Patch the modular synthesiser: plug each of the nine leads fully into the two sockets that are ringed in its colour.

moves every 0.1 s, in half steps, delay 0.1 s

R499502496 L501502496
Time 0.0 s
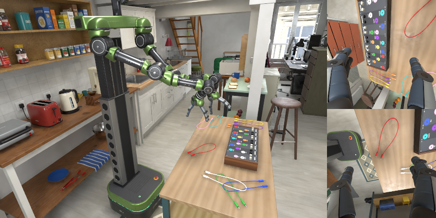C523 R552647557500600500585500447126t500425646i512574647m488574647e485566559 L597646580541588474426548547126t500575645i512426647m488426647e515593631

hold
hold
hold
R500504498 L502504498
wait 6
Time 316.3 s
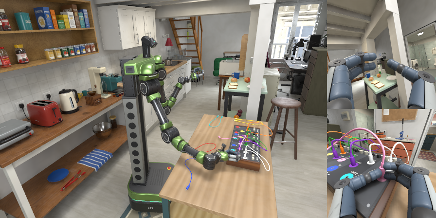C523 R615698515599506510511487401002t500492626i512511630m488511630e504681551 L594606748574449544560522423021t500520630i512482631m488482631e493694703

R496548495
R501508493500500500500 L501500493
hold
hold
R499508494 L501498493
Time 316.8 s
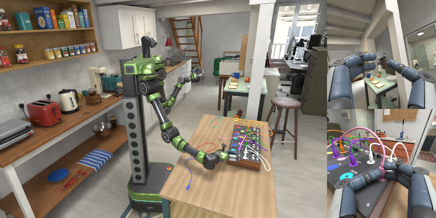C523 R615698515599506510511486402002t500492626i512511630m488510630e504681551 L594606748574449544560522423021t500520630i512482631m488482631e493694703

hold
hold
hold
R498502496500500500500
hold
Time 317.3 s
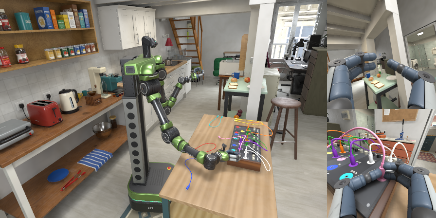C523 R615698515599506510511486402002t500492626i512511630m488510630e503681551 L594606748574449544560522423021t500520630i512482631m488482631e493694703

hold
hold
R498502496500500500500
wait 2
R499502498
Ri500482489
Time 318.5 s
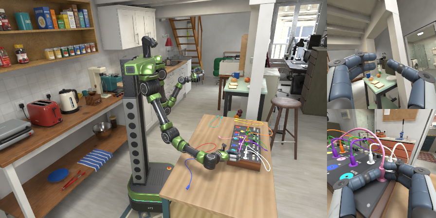C523 R615698515599506510511485402011t500486628i512514630m488514630e503681552 L594606748574449544560522423021t500520630i512482631m488482631e493694703

Rt500493502i500505500m500507500
Rt500498501i500502500m500505500
R498504496
Rt500501500
Rm500501500
Rm500499500
hold
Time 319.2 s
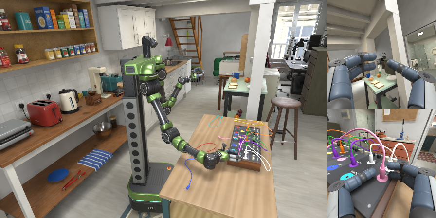C523 R615698515599506510511485402022t500480630i512519631m488520631e503682552 L594606748574449544560522423021t500520630i512482631m488482631e493694703

hold
Rm500498500
hold
R482504495504500498500m500498500
R455504492m500498500
R432484489
R421452489
R432414491502500499500
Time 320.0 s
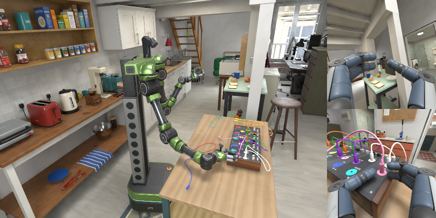C523 R606695513599506510511487401021t500480630i512519631m488518631e498685554 L594606748574449544560522423021t500520630i512482631m488482631e493694703

R456384493
R476374495
R490378498
R497408497
R499446498
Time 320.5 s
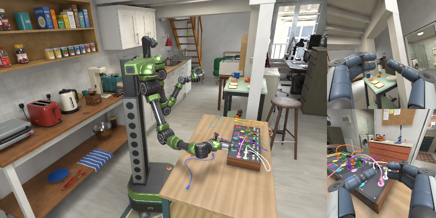C523 R601672513599506510511487401021t500480630i512519631m488518631e496685554 L594606748574449544560522423021t500520630i512482631m488482631e493694703

hold
hold
R498500496
hold
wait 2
B501503504
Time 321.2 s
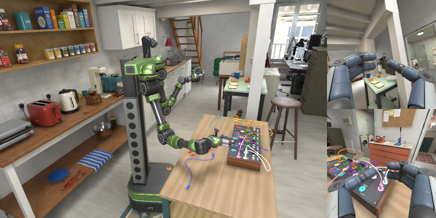C523 R601669513599505510511487401021t500480630i512519631m488518631e496685554 L594606748574449544560522423021t500520630i512482631m488482631e493694703

B504510516
B508521532
B512531548
B515540560
B516545568
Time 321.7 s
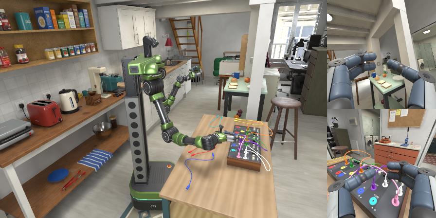C523 R619669538598505521521487403021t500480630i512519631m488518631e513685572 L587606770569449551568522430021t500520630i512482631m488482631e491694719

B517547571
B516547571
B515544568
B513539560
B511531548
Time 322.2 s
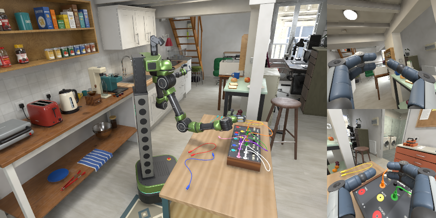C523 R650668607589505544545487412021t500480630i512519631m488518631e537686611 L560606824554450567583522449021t500520630i512482631m488482631e480694748

R502506490 B508521533
B505510517
hold
hold
hold
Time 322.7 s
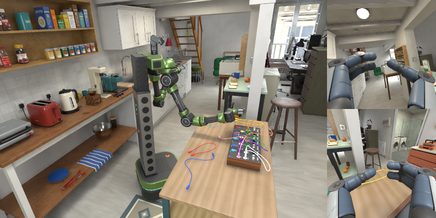C523 R656669629586505551552487415021t500480630i512519631m488518631e543686622 L550605838549449571587522456021t500520630i512482631m488482631e477694755

hold
hold
hold
hold
hold
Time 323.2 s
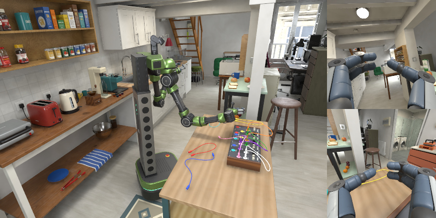C523 R656669629585505552552487415021t500480630i512519631m488518631e543686622 L550606838549449571587522456021t500520630i512482631m488482631e477694755

hold
hold
R488506492506508508500
R476514485512516518500
R466520481515524528500
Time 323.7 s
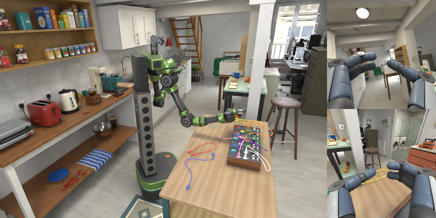C523 R655670628587508549550491414021t500480630i512519631m488518631e541687623 L550606838549449571587522456021t500520630i512482631m488482631e477694755

R463522477517530532500
R461524477519532535500
R461524477519532535500
R461524477519532535500
R461524475519530535500
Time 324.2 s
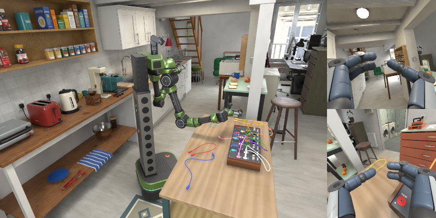C523 R648675624592524532530512405021t500480630i512519631m488518631e529691628 L550606838549449571587522456021t500520630i512482631m488482631e477694755

R461526475521530535500
R461524475521532535500
R463524475519532535500
R463524477519532535500
R463524477519532535500
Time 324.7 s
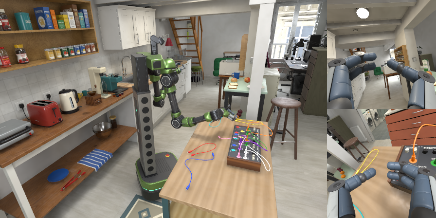C523 R640680619589543516503529404021t500480630i512519631m488518631e521693632 L550606838549449571587522456021t500520630i512482631m488482631e477694755

R463526475519532535500
R463524475519532535500
R463524475519530535500
R463524475519530535500
R463526475519532537500
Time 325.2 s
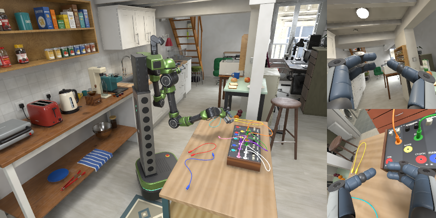C523 R633685614578562505475539411021t500480630i512519631m488518631e517694634 L550606838549449571587522456021t500520630i512482631m488482631e477694755

R463526473519532537500
R463524473519532535500
R465524473519532535500
R465524473519532535500
R465524475519532535500
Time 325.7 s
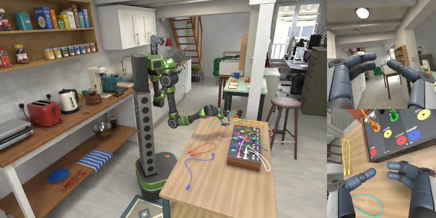C523 R625691609561579499446540426021t500480630i512519631m488518631e516694635 L550606838549449571587522456021t500520630i512482631m488482631e477694755

R465524473519532535500
R465526473519532537500
R465526473519532537500
R463526473519530537500
R463526473519530535500
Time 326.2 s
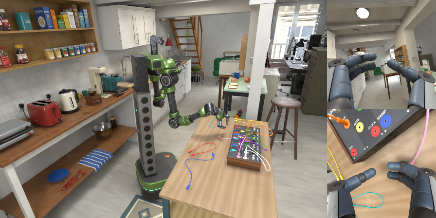C523 R617696604539592500423533446021t500480630i512519631m488518631e518694633 L550606838549449571587522456021t500520630i512482631m488482631e477694755

R465526473519530535500
R465526473519532535500
R465528473519532537500
R467528473519532537500
R473532477519530535500
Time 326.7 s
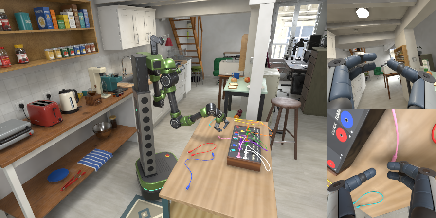C523 R610701600516598507407517468021t500480630i512519631m488518631e522693630 L550606838549449571587522456021t500520630i512482631m488482631e477694755

R478538481517528530500
R484546486513522522500
R490550492508514514500
R494540494504506508500
R498524498
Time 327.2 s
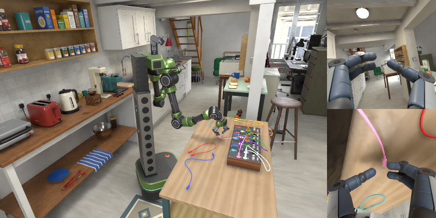C523 R607710598502599514402505483021t500480630i512519631m488518631e523693629 L550606838549449571587522456021t500520630i512482631m488482631e477694755

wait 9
R498500498
hold
hold
R496502498494502498500
R494506496484508498500
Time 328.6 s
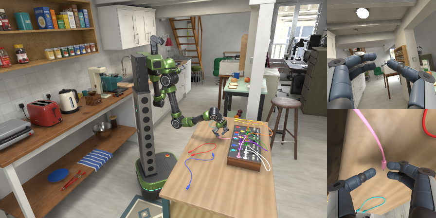C523 R607711598502599514402504483021t500480630i512519631m488518631e523693629 L550606838549449571587522456021t500520630i512482631m488482631e477694755

R492508496476512497500
R492510498470516495500
R492512498470516495500
R494514500474514495500
R496514498482508498500
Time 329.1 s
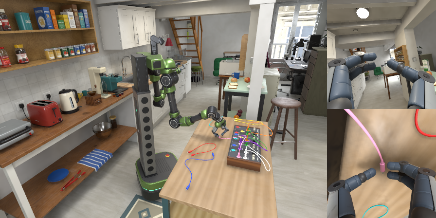C523 R605712597505600497401504491021t500480630i512519631m488518631e516694635 L550606838549449571587522456021t500520630i512482631m488482631e477694755

R498514498490504500500
R500514498
R500516498
R498516498
R498516498
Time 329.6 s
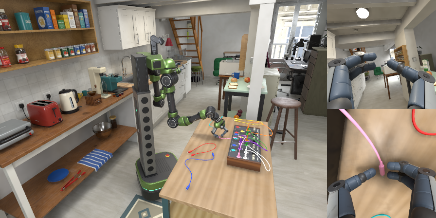C523 R605715597505599490400504493021t500480630i512519631m488518631e514695637 L550606838549449571587522456021t500520630i512482631m488482631e477694755

R498514498
R500512498
hold
hold
R498502496
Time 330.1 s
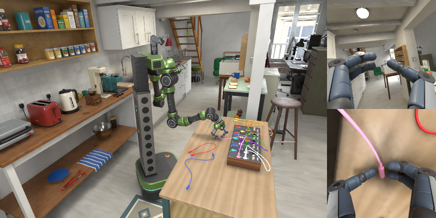C523 R605717597505599491400504493021t500480630i512519631m488518631e513695637 L550606838549449571587522456021t500520630i512482631m488482631e477694755

hold
hold
R498502498
Rt500505500i500496500m500495500
Ri500495500
Rt500506500i500495500m500495500
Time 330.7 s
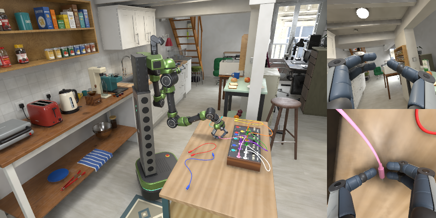C523 R605717597505599491400504493015t500484630i512516631m488515631e513695637 L550606838549449571587522456021t500520630i512482631m488482631e477694755

Rt500506500i500495500m500495500
Rt500506500i500495500m500495500
Rt500501500i500495500m500499500
Rt500505496i500497498m500496497
Rt500514489i500490493m500489493
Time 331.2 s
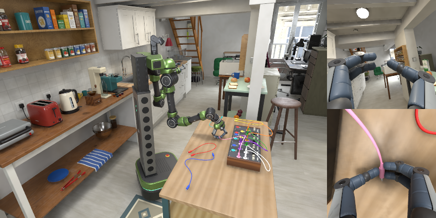C523 R605717597505599491400504493007t500488630i512511631m488512631e513695637 L550606838549449571587522456021t500520630i512482631m488482631e477694755

Rt500521482i500485489m500483489
Rt500522481i500483489m500481488
Rt500520483
R498494496t500519486
R500484492
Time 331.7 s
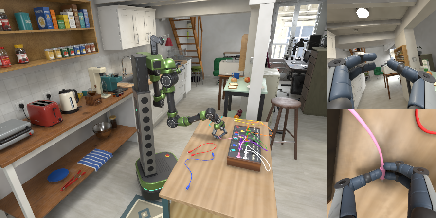C523 R605717597505599491400504493002t500493625i512512630m488512631e513695637 L550606838549449571587522456021t500520630i512482631m488482631e477694755

R500474490
R500466488
R498462486
R498460486
R498464486
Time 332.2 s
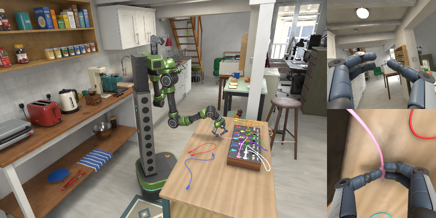C523 R605711595505599491400504493002t500493625i512512630m488512631e516694635 L550606838549449571587522456021t500520630i512482631m488482631e477694755

R500470488
R498482492
R500490494
hold
hold
